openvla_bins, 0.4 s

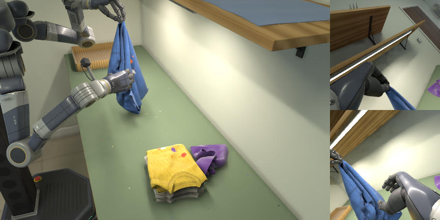R -184 -144 1067, -12 -27 96, 97 -24 5, 35, tips 15 22 124, 21 71 125, 4 72 125, -13 73 122, -27 74 109. L -185 -379 1098, 67 70 24, -69 46 56, 0, tips 14 -40 125, 18 -49 125, 4 -48 126, -13 -47 122, -28 -49 109. Base. Camera 1563, 1 -83 -56

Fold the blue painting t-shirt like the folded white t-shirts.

133 120 126 150 128 168 92 128 128 128 128 128 128 128 128 128 128 128 128 128 128 128 138 135 119 128 121 122 0 128 128 128 128 128 128 128 128 128 128 128 128 128 128 128 128 128 128
